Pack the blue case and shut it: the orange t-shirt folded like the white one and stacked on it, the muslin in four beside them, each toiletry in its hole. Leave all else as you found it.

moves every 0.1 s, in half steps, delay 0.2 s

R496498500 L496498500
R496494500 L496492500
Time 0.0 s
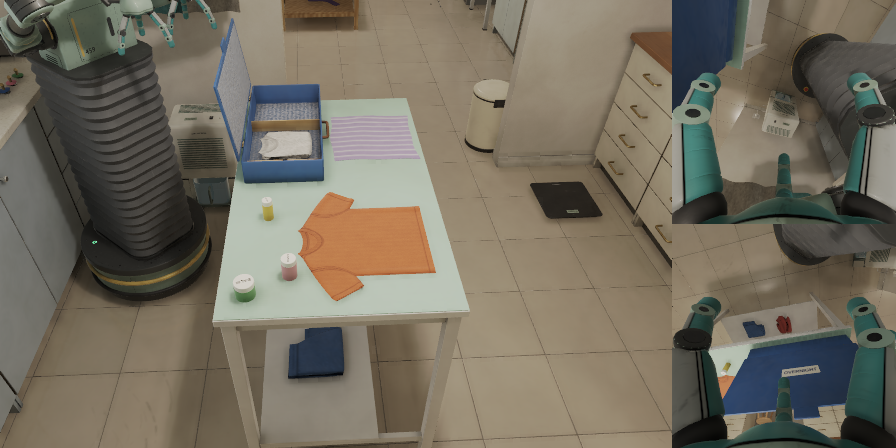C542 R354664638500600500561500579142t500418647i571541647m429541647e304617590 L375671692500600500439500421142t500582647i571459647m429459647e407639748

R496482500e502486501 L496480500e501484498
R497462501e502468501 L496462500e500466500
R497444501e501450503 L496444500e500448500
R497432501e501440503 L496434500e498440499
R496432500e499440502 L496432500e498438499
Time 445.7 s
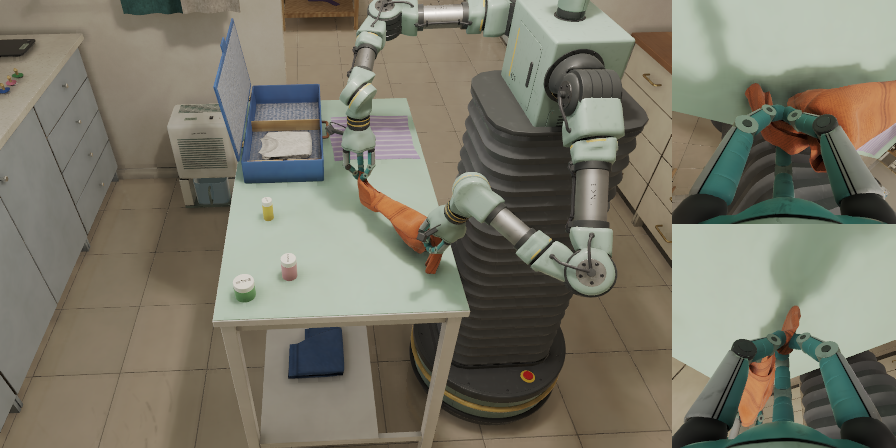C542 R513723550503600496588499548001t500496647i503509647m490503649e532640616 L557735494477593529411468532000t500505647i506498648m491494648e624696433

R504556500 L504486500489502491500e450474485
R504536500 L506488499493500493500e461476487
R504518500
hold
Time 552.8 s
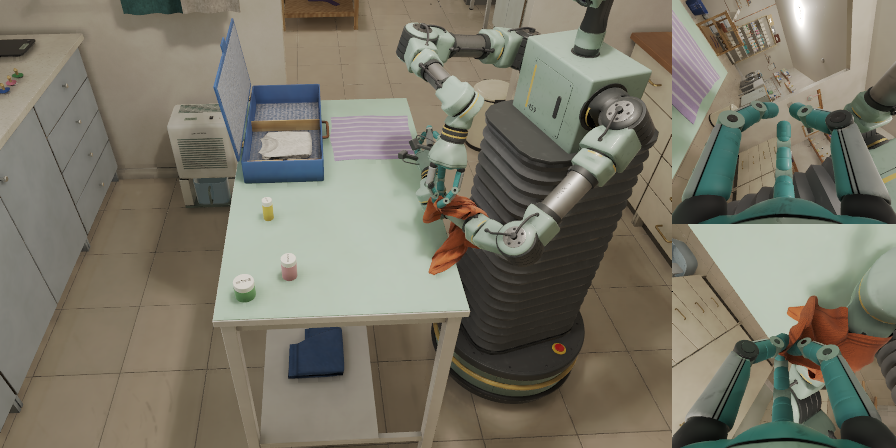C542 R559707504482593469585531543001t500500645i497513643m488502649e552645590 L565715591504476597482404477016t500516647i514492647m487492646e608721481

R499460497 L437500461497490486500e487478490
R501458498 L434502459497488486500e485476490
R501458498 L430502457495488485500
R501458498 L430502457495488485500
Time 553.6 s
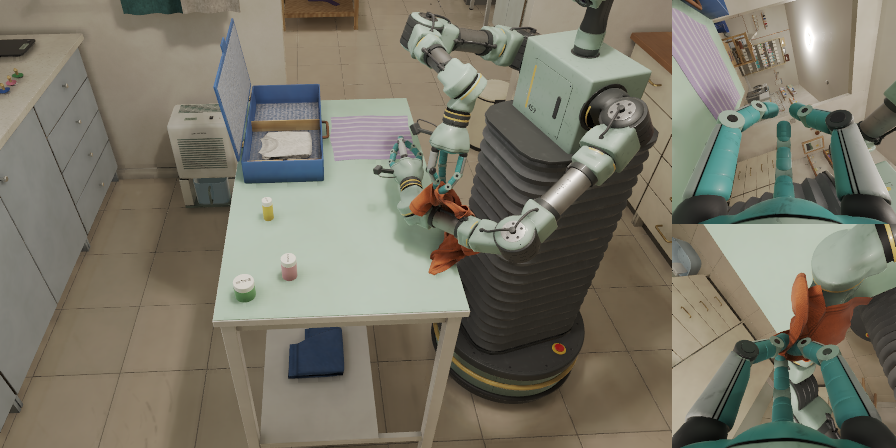C542 R559695503482593469585531543001t500500645i497513643m488502649e554638590 L543716577490480597473406478016t500516647i514492647m487492646e604714478

R502460501 L437504449495488485500
R503458502 L443504448495488485500
R503460502 L450504448496488483500
R502460504 L458504446496488483500
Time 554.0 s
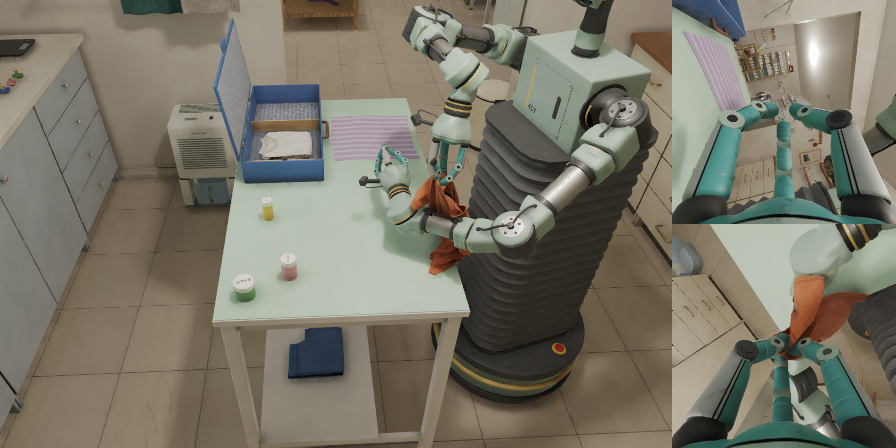C542 R559689503482593469585531543001t500500645i497513643m488502649e556634590 L531717569482483597466409478016t500516647i514492647m487492646e602711478

R502460504 L466502446496488483500
R504460505 L476500445495488485500
R506460509 L486500444496490488500
R509462512 L494498449496492491500
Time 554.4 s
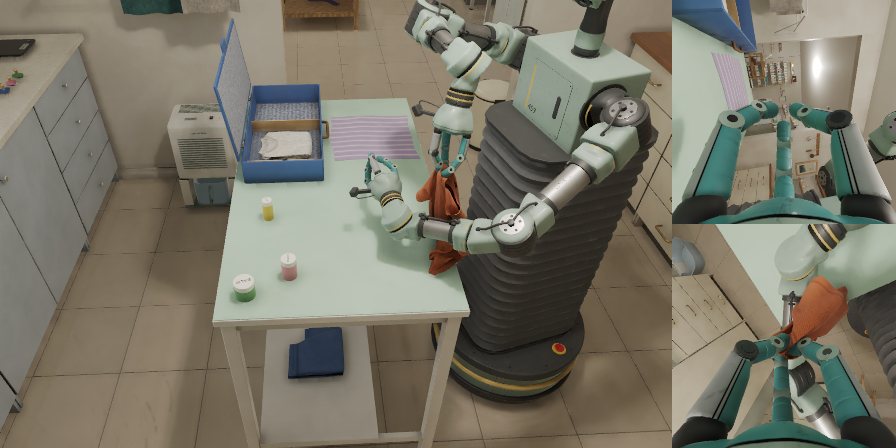C542 R559683503482593469585531543001t500500645i497513643m488502649e557630590 L523718560475487596459411478016t500516647i514492647m487492646e601708476

R509472512 L500498462
L502496482
L501496494498498499500
hold
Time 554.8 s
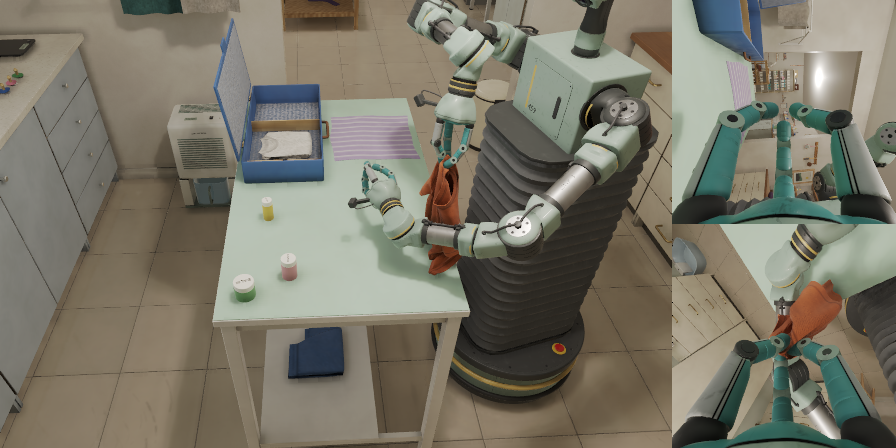C542 R560677504482593469585531543001t500500645i497513643m488502649e558627592 L521719551469491595455414477016t500516647i514492647m487492646e603706471

hold
L502498504
Le492494505
hold
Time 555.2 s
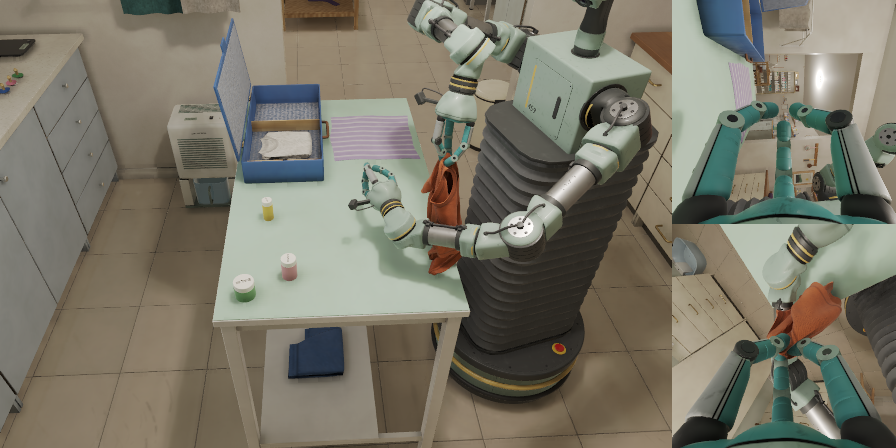C542 R560676504482593469585531543001t500500645i497513643m488502649e558626592 L521719550468492595455414477016t500516647i514492647m487492646e604705470

hold
hold
hold
hold
